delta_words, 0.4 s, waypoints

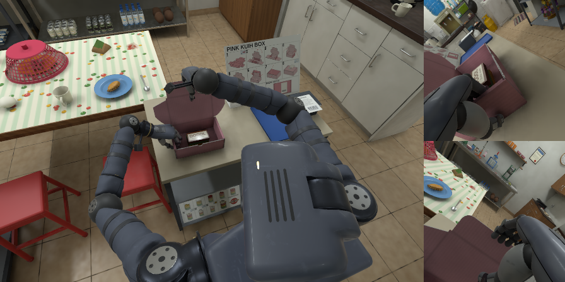R -73 545 648, -10 95 29, -31 -31 90, 61, tips 15 9 124, 21 85 125, 4 85 125, -13 85 122, -27 87 110. L -146 792 559, 22 97 5, -95 23 -22, 6, tips 15 -37 124, 21 -57 125, 4 -58 124, -12 -57 120, -27 -59 109. Base. Camera 1596, 2 80 60, 100 -3 0

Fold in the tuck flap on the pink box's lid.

R left 2 up 7 away 3 tipaway 0 open 1t500500500i500500500m500500500r500500500l500500500 L down 1 tipaway 0 close 6t500491497i499510497m500502499r500502499l500500500 B500500500
